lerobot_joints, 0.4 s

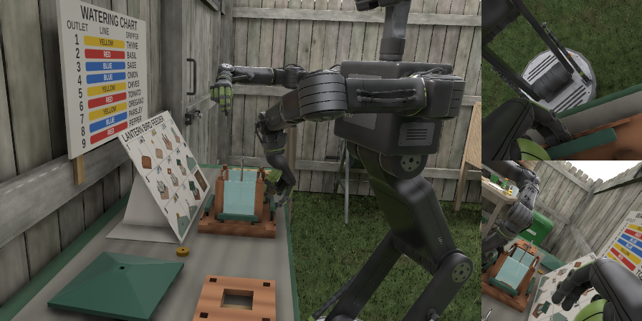R joints 90 87 -88 89 153 -74 -73, 405 -368 1094, 7 47 -88, 35 81 47, 26, tips 15 26 124, 24 67 125, 6 67 125, -10 40 66, -21 39 60. L joints 91 9 -110 103 95 -77 -93, 363 12 887, 48 5 -88, 88 -12 47, 14, tips 16 -36 122, 24 -65 125, 6 -64 125, -10 -40 64, -21 -39 58. Torso joints 449. Base. Camera 722 936 1271, -27 -93 -26, -96 27 4
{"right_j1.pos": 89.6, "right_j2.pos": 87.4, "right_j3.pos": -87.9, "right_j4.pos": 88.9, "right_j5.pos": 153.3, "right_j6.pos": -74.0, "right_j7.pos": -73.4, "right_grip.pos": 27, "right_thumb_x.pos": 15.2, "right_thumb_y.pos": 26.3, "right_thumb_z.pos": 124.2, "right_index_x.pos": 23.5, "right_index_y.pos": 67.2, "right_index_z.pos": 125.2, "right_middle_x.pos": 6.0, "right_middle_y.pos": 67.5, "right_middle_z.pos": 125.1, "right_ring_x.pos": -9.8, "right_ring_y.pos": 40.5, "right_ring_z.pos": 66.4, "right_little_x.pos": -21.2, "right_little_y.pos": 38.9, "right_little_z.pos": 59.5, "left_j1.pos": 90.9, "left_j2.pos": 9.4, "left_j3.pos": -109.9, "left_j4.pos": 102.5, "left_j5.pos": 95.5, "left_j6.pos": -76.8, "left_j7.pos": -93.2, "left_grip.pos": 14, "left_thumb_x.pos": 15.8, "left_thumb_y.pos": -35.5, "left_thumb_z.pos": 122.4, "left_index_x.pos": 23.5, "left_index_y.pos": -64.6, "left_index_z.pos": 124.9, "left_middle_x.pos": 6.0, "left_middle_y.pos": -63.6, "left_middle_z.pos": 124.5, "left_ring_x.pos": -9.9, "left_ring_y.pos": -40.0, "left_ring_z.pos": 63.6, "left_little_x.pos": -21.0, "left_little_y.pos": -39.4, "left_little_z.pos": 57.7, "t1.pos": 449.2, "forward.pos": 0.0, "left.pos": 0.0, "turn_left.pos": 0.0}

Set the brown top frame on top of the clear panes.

{"right_j1.pos": 89.6, "right_j2.pos": 87.4, "right_j3.pos": -87.9, "right_j4.pos": 88.8, "right_j5.pos": 153.3, "right_j6.pos": -74.0, "right_j7.pos": -73.5, "right_grip.pos": 27, "right_thumb_x.pos": 15.1, "right_thumb_y.pos": 25.6, "right_thumb_z.pos": 124.3, "right_index_x.pos": 23.6, "right_index_y.pos": 67.7, "right_index_z.pos": 125.2, "right_middle_x.pos": 6.0, "right_middle_y.pos": 67.5, "right_middle_z.pos": 125.0, "right_ring_x.pos": -9.9, "right_ring_y.pos": 40.6, "right_ring_z.pos": 66.5, "right_little_x.pos": -21.0, "right_little_y.pos": 38.9, "right_little_z.pos": 59.5, "left_j1.pos": 90.9, "left_j2.pos": 9.8, "left_j3.pos": -110.0, "left_j4.pos": 102.7, "left_j5.pos": 95.4, "left_j6.pos": -76.9, "left_j7.pos": -93.5, "left_grip.pos": 24, "left_thumb_x.pos": 14.9, "left_thumb_y.pos": -27.2, "left_thumb_z.pos": 124.2, "left_index_x.pos": 23.5, "left_index_y.pos": -65.6, "left_index_z.pos": 125.9, "left_middle_x.pos": 6.0, "left_middle_y.pos": -65.6, "left_middle_z.pos": 125.5, "left_ring_x.pos": -9.9, "left_ring_y.pos": -40.0, "left_ring_z.pos": 65.6, "left_little_x.pos": -21.0, "left_little_y.pos": -39.4, "left_little_z.pos": 59.7, "t1.pos": 449.3, "forward.pos": 0.2, "left.pos": 0.2, "turn_left.pos": 0.0}
